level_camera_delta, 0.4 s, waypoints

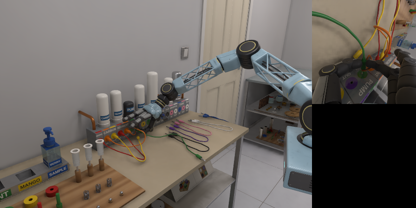R -93 562 1181, -61 68 -40, -47 -72 -52, 6, tips 0 -16 159, 30 94 176, 0 13 161, -30 107 171. Base. Camera 1415, 0 33 95, 100 0 0

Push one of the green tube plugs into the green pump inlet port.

R490501508500500501494t500525482i500500500m500462469r500500500 B500500500
